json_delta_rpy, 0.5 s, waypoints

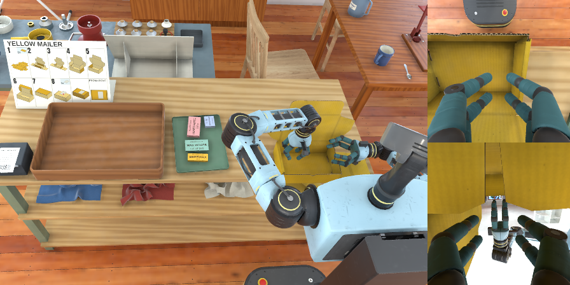R 445 -99 121, 3 100 -4, -100 3 3, 59, tips 19 -38 131, 19 37 131, -19 36 131, -19 -36 132. L 447 63 108, 0 0 -100, 3 100 0, 21, tips 19 19 131, 19 -18 131, -19 -18 131, -19 18 131. Base. Camera -372 525 1275, 60 -10 -79, -7 -99 7

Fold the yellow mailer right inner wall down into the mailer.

{"right": {"position": {"x": -24.6, "y": -72.4, "z": 10.0}, "rotation": {"roll": -0.8, "pitch": 5.2, "yaw": -1.2}, "grip": 0.72, "thumb": {"thumb_x": -0.5, "thumb_y": -10.3, "thumb_z": -0.5}, "index": {"index_x": 0.0, "index_y": 11.1, "index_z": -0.2}, "middle": {"middle_x": 0.0, "middle_y": 12.0, "middle_z": -0.2}, "ring": {"ring_x": 0.0, "ring_y": -12.0, "ring_z": -0.2}}, "left": {"position": {"x": 3.0, "y": -23.0, "z": -89.9}, "rotation": {"roll": 0.0, "pitch": -0.2, "yaw": -0.1}, "grip": 0.22, "thumb": {"thumb_x": 0.0, "thumb_y": 1.3, "thumb_z": 0.3}, "index": {"index_x": 0.0, "index_y": -2.3, "index_z": -0.3}, "middle": {"middle_x": 0.0, "middle_y": -1.9, "middle_z": 0.3}, "ring": {"ring_x": 0.0, "ring_y": 2.0, "ring_z": 0.3}}, "base": {"forward": 0.2, "left": 0.0, "turn_left": 0.0}}
